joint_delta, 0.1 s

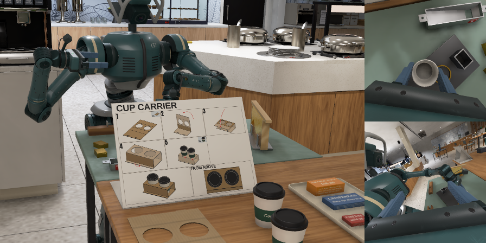R joints 14 46 31 117 -41 91 -26, 313 -269 327, 6 100 -7, 98 -7 -17, 110. L joints 70 9 -73 89 56 -83 -146, 501 -73 72, 31 -26 -91, -64 -77 0, 57. Torso joints 309. Base. Camera 1907 -880 572, -82 51 -27, 52 85 3

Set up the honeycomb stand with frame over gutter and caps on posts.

L500464486513499495504487 B500500500
